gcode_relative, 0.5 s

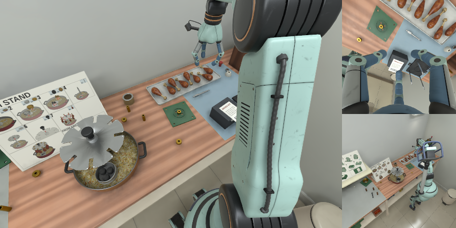R 462 -266 288, 0 1 -100, 0 -100 -1, 62, tips 0 -39 147, 33 19 147, -34 19 147. Base. Head -32 52. Camera 36 170 670, 52 -33 -79, -53 -85 0

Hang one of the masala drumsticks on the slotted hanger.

G91 G1 X0.0 Y0.0 Z0.0 A0.0 B0.0 C0.0 S61.5
M100 (base) 2.3 -25.4 0.0
